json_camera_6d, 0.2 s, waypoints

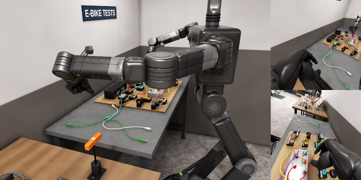R 116 -142 1546, 22 96 16, -70 27 -66, 11, tips 15 29 125, 15 65 126, 6 44 74, -10 41 66, -21 39 60. L -189 7 867, 47 63 62, 62 26 -74, 10, tips 15 -29 124, 15 -65 126, 6 -44 74, -10 -40 65, -22 -39 59. Base. Camera 1421, -2 -94 -35
{"right": {"position": [0.116, -0.142, 1.546], "rotation": [0.682, -0.035, -0.730, -0.697, 0.269, -0.664], "gripper": 0.011, "thumb": [0.015, 0.029, 0.125], "index": [0.015, 0.065, 0.126], "middle": [0.006, 0.044, 0.074], "ring": [-0.010, 0.041, 0.066], "little": [-0.021, 0.039, 0.060]}, "left": {"position": [-0.189, 0.007, 0.867], "rotation": [0.626, -0.730, 0.273, 0.625, 0.260, -0.736], "gripper": 0.010, "thumb": [0.015, -0.029, 0.124], "index": [0.015, -0.065, 0.126], "middle": [0.006, -0.044, 0.074], "ring": [-0.010, -0.040, 0.065], "little": [-0.022, -0.039, 0.059]}, "base": [0.000, 0.000, 0.000]}

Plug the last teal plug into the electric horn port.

{"right": {"position": [0.115, -0.141, 1.543], "rotation": [0.683, -0.036, -0.729, -0.696, 0.271, -0.665], "gripper": 0.011, "thumb": [0.015, 0.029, 0.125], "index": [0.015, 0.066, 0.126], "middle": [0.006, 0.044, 0.073], "ring": [-0.010, 0.041, 0.066], "little": [-0.021, 0.038, 0.059]}, "left": {"position": [-0.190, 0.009, 0.864], "rotation": [0.626, -0.731, 0.273, 0.625, 0.260, -0.736], "gripper": 0.010, "thumb": [0.015, -0.028, 0.124], "index": [0.016, -0.064, 0.125], "middle": [0.006, -0.044, 0.074], "ring": [-0.010, -0.040, 0.065], "little": [-0.021, -0.039, 0.059]}, "base": [-0.001, -0.009, -0.009]}
